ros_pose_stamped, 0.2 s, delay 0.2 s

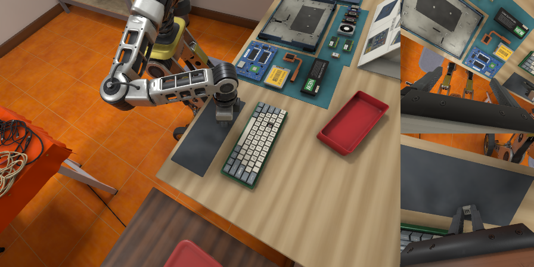R 301 -437 837, 0 0 -100, -14 99 0, 16. L 403 -13 1090, 0 0 -100, 0 -100 0, 110. Base. Camera 363 -791 1424, -20 43 -88, 97 23 -11
right_pose: {position: {x: 0.3011, y: -0.4366, z: 0.8366}, orientation: {x: -0.070, y: 0.998, z: 0.001, w: 0.000}}
right_gripper: {position: 0.0161}
left_pose: {position: {x: 0.4030, y: -0.0135, z: 1.0904}, orientation: {x: 1.000, y: 0.000, z: 0.000, w: 0.000}}
left_gripper: {position: 0.1100}
base: {forward: 0.0000, left: 0.0000, turn_left: 0.000}

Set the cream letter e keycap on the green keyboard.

right_pose: {position: {x: 0.3020, y: -0.4370, z: 0.8516}, orientation: {x: -0.066, y: 0.998, z: 0.000, w: 0.000}}
right_gripper: {position: 0.0082}
left_pose: {position: {x: 0.4033, y: -0.0137, z: 1.0903}, orientation: {x: 1.000, y: 0.000, z: 0.000, w: 0.000}}
base: {forward: -0.0001, left: 0.0000, turn_left: 0.000}
